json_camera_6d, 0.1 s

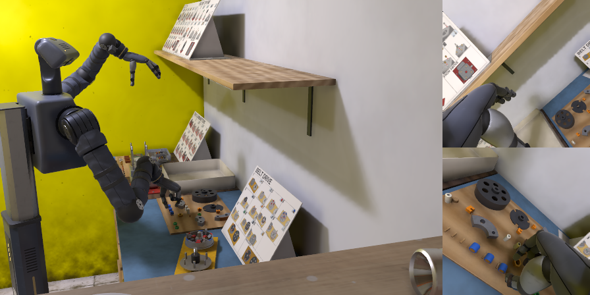R -212 245 2017, 1 97 26, 95 -9 30, 14, tips 15 26 125, 15 68 125, 6 43 74, -10 40 66, -22 39 60. L -329 -294 2046, 25 91 34, -96 28 -5, 96, tips 15 12 123, 21 -106 124, 4 -106 125, -13 -107 122, -28 -104 102. Camera 1609, -1 -97 -26
{"right": {"position": [-0.212, 0.245, 2.017], "rotation": [-0.310, -0.238, 0.920, 0.951, -0.092, 0.297], "gripper": 0.014, "thumb": [0.015, 0.026, 0.125], "index": [0.015, 0.068, 0.125], "middle": [0.006, 0.043, 0.074], "ring": [-0.010, 0.040, 0.066], "little": [-0.022, 0.039, 0.060]}, "left": {"position": [-0.329, -0.294, 2.046], "rotation": [0.146, 0.315, -0.938, -0.958, 0.280, -0.055], "gripper": 0.096, "thumb": [0.015, 0.012, 0.123], "index": [0.021, -0.106, 0.124], "middle": [0.004, -0.106, 0.125], "ring": [-0.013, -0.107, 0.122], "little": [-0.028, -0.104, 0.102]}}

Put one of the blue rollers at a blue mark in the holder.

{"right": {"position": [-0.213, 0.256, 2.024], "rotation": [-0.285, -0.241, 0.928, 0.958, -0.085, 0.272], "gripper": 0.014, "thumb": [0.015, 0.026, 0.124], "index": [0.015, 0.068, 0.125], "middle": [0.006, 0.043, 0.075], "ring": [-0.010, 0.040, 0.066], "little": [-0.021, 0.039, 0.059]}, "left": {"position": [-0.329, -0.294, 2.046], "rotation": [0.146, 0.315, -0.938, -0.958, 0.280, -0.055], "gripper": 0.096, "thumb": [0.015, 0.012, 0.123], "index": [0.021, -0.106, 0.124], "middle": [0.004, -0.106, 0.125], "ring": [-0.013, -0.107, 0.122], "little": [-0.028, -0.104, 0.102]}}
